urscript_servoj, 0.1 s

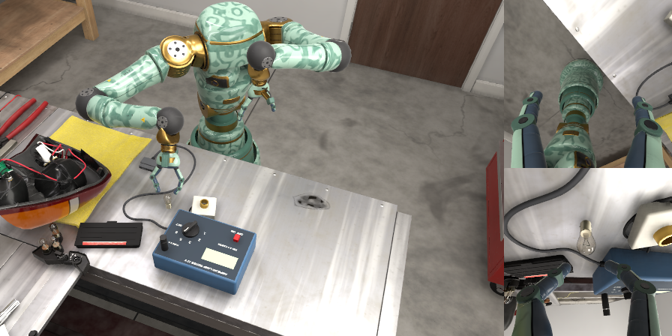R joints 66 75 -47 122 57 -92 -20, 423 -324 65, 46 -27 -85, 51 86 0, 32, tips 0 -22 96, 0 21 97. L joints 115 10 -75 95 -73 105 -1, 354 -49 171, 0 0 -100, 0 -100 0, 83, tips 0 50 96, 0 -49 97. Torso joints 231. Camera 1151 -484 919, -61 33 -72, 43 90 5
servoj([1.1435, 1.3136, -0.8273, 2.1313, 0.9992, -1.6065, -0.3439]) # right
rq_move(155) # right
set_thumb([0.000, -0.022, 0.096]) # right
set_index([0.000, 0.021, 0.097]) # right
servoj([1.9984, 0.1806, -1.3159, 1.6637, -1.2765, 1.8378, -0.0139]) # left
rq_move(0) # left
set_thumb([0.000, 0.050, 0.096]) # left
set_index([0.000, -0.049, 0.097]) # left
set_torso([0.231])

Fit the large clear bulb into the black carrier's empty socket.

servoj([1.0804, 1.3227, -0.8563, 2.1332, 0.9446, -1.5359, -0.3160]) # right
rq_move(154) # right
set_index([0.000, 0.022, 0.096]) # right
